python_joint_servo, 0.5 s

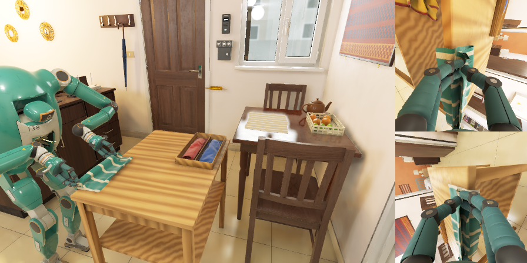R joints 49 44 -82 128 -18 -93 -84, 417 -119 789, 84 -1 -54, -54 0 -84, 0, tips 0 -7 146, 12 5 148, -12 7 148. L joints 43 47 -76 128 -21 -87 -88, 423 133 789, 85 -1 -52, 52 -1 85, 0, tips 0 8 146, 12 -3 147, -12 -5 147. Torso joints 461. Base. Camera 1179 -703 1356, -29 88 -39, 95 31 -1
right.servo_j([0.860, 0.770, -1.434, 2.227, -0.319, -1.620, -1.463])
right.gripper.move(0.000)
right.move_thumb(0.000, -0.007, 0.146)
right.move_index(0.012, 0.005, 0.148)
right.move_middle(-0.012, 0.007, 0.148)
left.servo_j([0.757, 0.812, -1.332, 2.230, -0.366, -1.521, -1.535])
left.gripper.move(0.000)
left.move_thumb(0.000, 0.008, 0.146)
left.move_index(0.012, -0.003, 0.147)
left.move_middle(-0.012, -0.005, 0.147)
torso.move(0.461)
base.move(0.000, 0.000, 0.000)

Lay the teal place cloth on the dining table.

right.servo_j([0.860, 0.771, -1.433, 2.228, -0.317, -1.620, -1.463])
right.move_thumb(0.000, 0.005, 0.140)
right.move_index(0.012, -0.007, 0.143)
right.move_middle(-0.012, -0.003, 0.143)
left.servo_j([0.757, 0.813, -1.331, 2.231, -0.364, -1.521, -1.536])
left.gripper.move(0.073)
left.move_thumb(0.000, 0.048, 0.145)
left.move_index(0.012, -0.046, 0.147)
left.move_middle(-0.012, -0.044, 0.147)
